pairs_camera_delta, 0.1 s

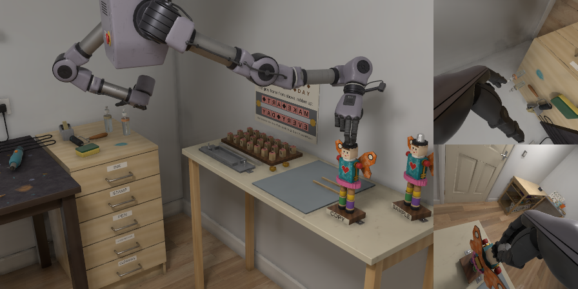R 426 -19 1558, 3 93 36, -41 34 -84, 16, tips 14 30 124, 21 58 124, 5 64 125, -12 41 58, -27 39 53. L -399 -179 2194, -83 29 47, -46 10 -88, 96, tips 15 12 123, 26 -105 124, 5 -106 125, -16 -106 122, -40 -102 103. Base. Camera 1643, -3 -93 -37

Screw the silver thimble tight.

R: position x=+0 y=+0 z=+0 rotation rx=+0.0 ry=+0.1 rz=+0.0 grip=+2 thumb thumb_x=+0 thumb_y=-2 thumb_z=+0 index index_x=+0 index_y=+2 index_z=+0 middle middle_x=+0 middle_y=+2 middle_z=+0 ring ring_x=+0 ring_y=+0 ring_z=+0 little little_x=+0 little_y=+0 little_z=+0 | L: position x=+0 y=+0 z=+0
